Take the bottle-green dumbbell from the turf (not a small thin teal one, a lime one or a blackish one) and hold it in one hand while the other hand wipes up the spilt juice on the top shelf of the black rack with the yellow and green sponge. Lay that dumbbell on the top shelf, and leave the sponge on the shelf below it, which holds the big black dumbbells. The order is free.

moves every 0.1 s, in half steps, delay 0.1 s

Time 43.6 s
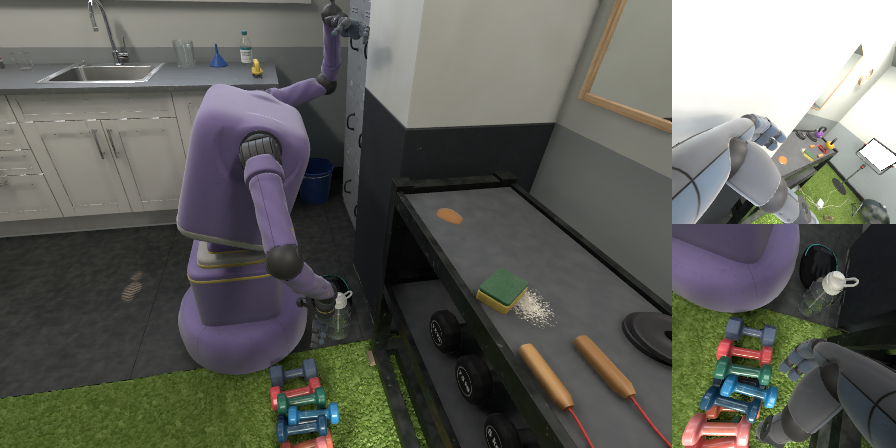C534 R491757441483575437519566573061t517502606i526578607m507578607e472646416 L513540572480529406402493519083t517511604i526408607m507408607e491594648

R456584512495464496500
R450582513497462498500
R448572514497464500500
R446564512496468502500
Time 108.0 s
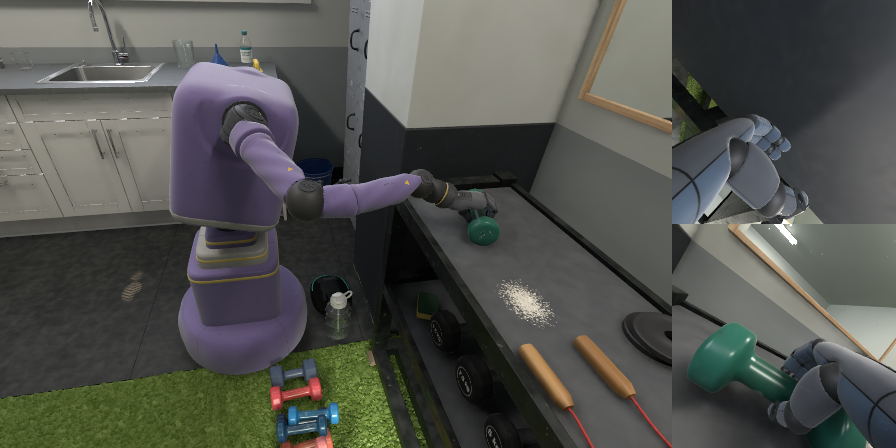C534 R599629444551586505584451478021t514521605i526557606m507557606e486603417 L518673564557421479424439523051t517492605i526426607m507426607e431661625

hold
hold
hold
R496494502t505529489i500482491m500491496
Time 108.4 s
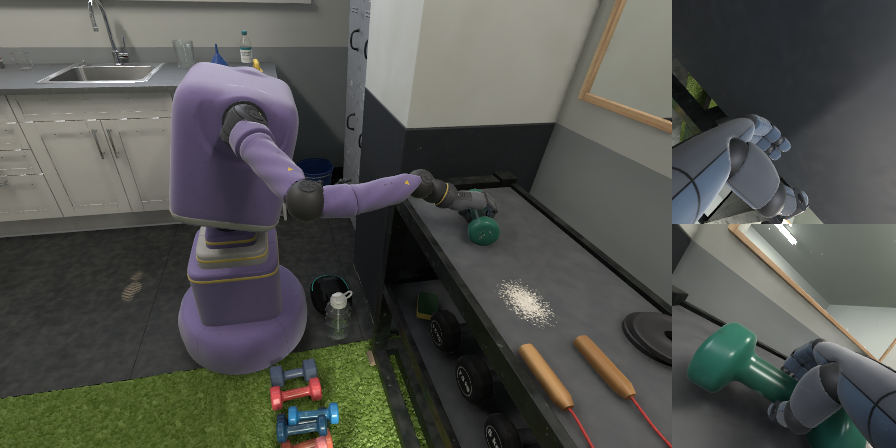C534 R599629444552586505584451478021t514521605i526557606m507557606e486603417 L518673564557421479424439523051t517492605i526426607m507426607e431661625

Rt502513497i500492497m500496499
Rt500499500i500501500m500501500
Rt500498500i500503500m500503500
Rt500497500i500505500m500505500
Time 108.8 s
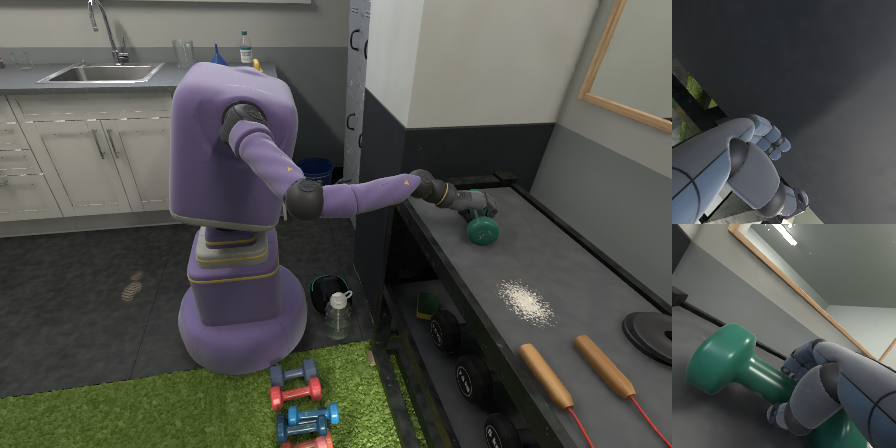C534 R599629444552585505584450478025t514517606i526557606m507557606e486603417 L518673564557421479424439523051t517492605i526426607m507426607e431661625

Rt502490499i500514500m500514500
Rt503491499i500512500m500512500
Rt504492499
Rt502498500
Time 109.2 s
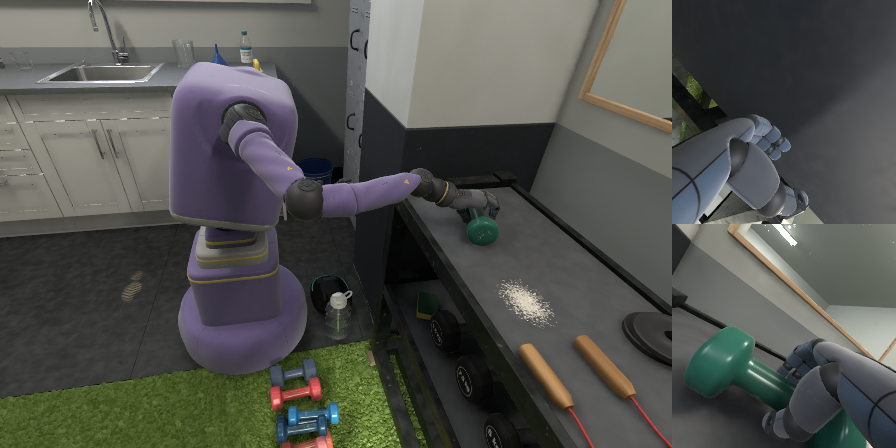C534 R598628444552585505584450478045t515509605i526569606m507569606e486603417 L518673564557421479424439523051t517492605i526426607m507426607e431661625

Rt501501500
Rt500502501
R489484502
R480466500t500497500i500504500m500504500
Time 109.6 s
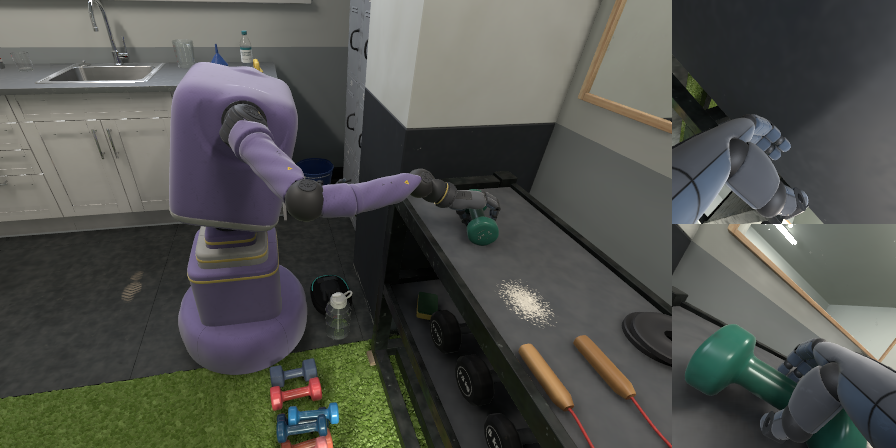C534 R598628444551586505584451478047t517508605i526571606m507571606e486603417 L518673564557421479424439523051t517492605i526426607m507426607e431661625

R474448498t500489500i500512500m500512500
R470442497
R470432497
R470420497
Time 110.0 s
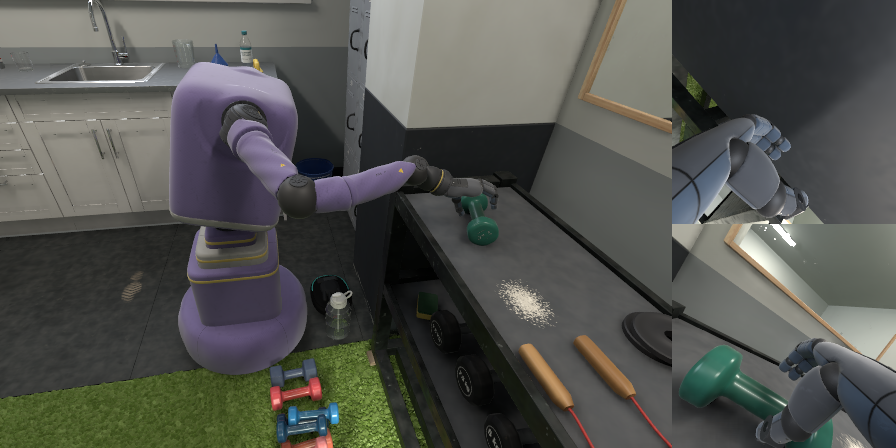C534 R593618443551586505584451478066t517500606i526581606m507581606e483599414 L518673564557421479424439523051t517492605i526426607m507426607e431661625

R471416499
R473422500
R478434499
R484452498
